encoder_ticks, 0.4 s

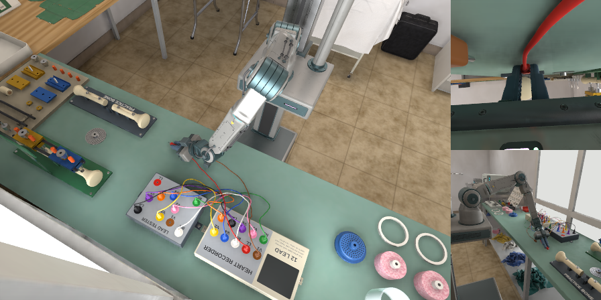R joints -13 67 -22 102 -68 41 -22, 531 -224 15, -2 -84 -54, 100 -2 0, 12. Torso joints 563. Base. Camera 951 207 958, -46 -21 -86, -49 87 5
1901,2809,1803,3213,1277,2514,1797,12,563,0,0,2048

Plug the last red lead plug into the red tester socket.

1946,2712,1837,3227,1337,2535,1693,0,563,0,0,2048
